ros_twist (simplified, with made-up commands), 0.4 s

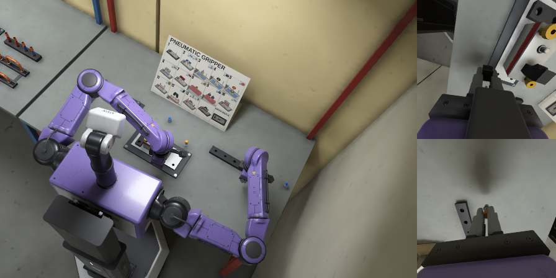R 383 -432 100, 0 0 -100, -100 2 0, 12. L 280 -85 109, 0 0 -100, 100 8 0, 19. Base. Camera -275 -341 1547, 46 8 -88, 40 -91 13

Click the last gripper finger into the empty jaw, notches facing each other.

right_twist: {linear: {x: 0.000, y: 0.000, z: 0.000}, angular: {x: 0.00, y: 0.00, z: 0.00}}
right_gripper: {position: 0.000}
left_twist: {linear: {x: 0.000, y: 0.000, z: 0.022}, angular: {x: 0.00, y: 0.00, z: 0.00}}
left_gripper: {position: 0.000}
cmd_vel: {linear: {x: 0.000, y: 0.000}, angular: {z: 0.000}}
